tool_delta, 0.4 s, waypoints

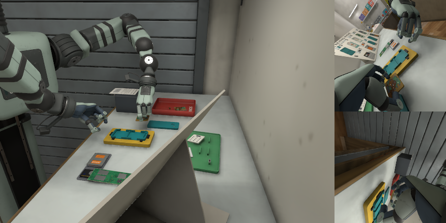R -204 332 615, 76 64 -11, 14 1 99, 28, tips 13 11 90, 13 67 92, 5 37 62, -8 34 55. L -84 336 686, 0 100 -1, 5 1 100, 24, tips 13 -15 91, 14 -64 92, 5 -38 53, -9 -36 47. Base. Camera 376, 0 41 91, 100 -1 0

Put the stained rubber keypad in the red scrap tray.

R500500500500500500501t500500500i500500500m500500500r500500500 L456582499500499490485t501494498i501507498m500500500r500500500 B500500500
